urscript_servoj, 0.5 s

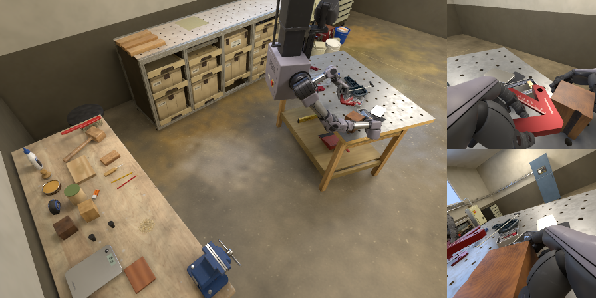R joints 35 3 53 72 -77 -17, 584 -64 80, -38 80 -47, 89 45 4, 96, tips 15 -16 120, 26 110 122, 5 102 126, -16 101 122, -39 98 105. L joints 16 -2 108 30 -90 15, 527 129 152, -15 -57 -81, -99 13 9, 8, tips 17 -30 124, 22 -63 126, 5 -45 62, -12 -43 55, -28 -40 51. Torso joints 493. Base. Camera -530 -1387 1348, 7 68 -73, 99 -12 -2
servoj([0.6128, 0.0472, 0.9293, 1.2480, -1.3519, -0.2930]) # right
rq_move(0) # right
set_thumb([0.015, -0.016, 0.120]) # right
set_index([0.026, 0.110, 0.122]) # right
set_middle([0.005, 0.102, 0.126]) # right
set_ring([-0.016, 0.101, 0.122]) # right
set_little([-0.039, 0.098, 0.105]) # right
servoj([0.2732, -0.0404, 1.8862, 0.5183, -1.5713, 0.2689]) # left
rq_move(233) # left
set_thumb([0.017, -0.030, 0.124]) # left
set_index([0.022, -0.063, 0.126]) # left
set_middle([0.005, -0.045, 0.062]) # left
set_ring([-0.012, -0.043, 0.055]) # left
set_little([-0.028, -0.040, 0.051]) # left
set_torso([0.493])
set_base([0.000, 0.000, 0.0000])

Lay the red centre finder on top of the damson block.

servoj([0.6105, 0.0456, 0.9318, 1.2464, -1.3515, -0.2933]) # right
rq_move(14) # right
set_thumb([0.015, -0.014, 0.121]) # right
set_index([0.026, 0.103, 0.125]) # right
set_middle([0.005, 0.101, 0.126]) # right
set_ring([-0.016, 0.100, 0.122]) # right
set_little([-0.039, 0.098, 0.106]) # right
servoj([0.3150, -0.0588, 1.8299, 0.5545, -1.6007, 0.1987]) # left
rq_move(255) # left
set_thumb([0.024, -0.070, 0.104]) # left
set_index([0.019, -0.018, 0.097]) # left
set_middle([0.005, -0.044, 0.062]) # left
set_ring([-0.012, -0.042, 0.056]) # left
set_little([-0.027, -0.040, 0.051]) # left
set_base([0.000, 0.000, -0.0004])
